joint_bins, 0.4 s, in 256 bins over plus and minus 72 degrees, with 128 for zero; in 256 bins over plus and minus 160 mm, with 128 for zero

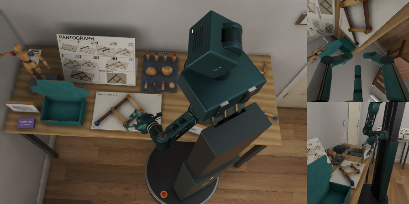R joints -103 -23 123 -73 -104 -54, 229 229 993, 56 45 -70, -81 48 -34, 33, tips 0 -25 152, 22 13 152, -22 13 152. Torso joints 812. Base. Camera -245 355 2328, 36 -19 -92, -48 -88 0

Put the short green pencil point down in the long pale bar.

125 129 126 124 127 131 58 128 128 128 128 128 128 128 128 128 128 128 128 128
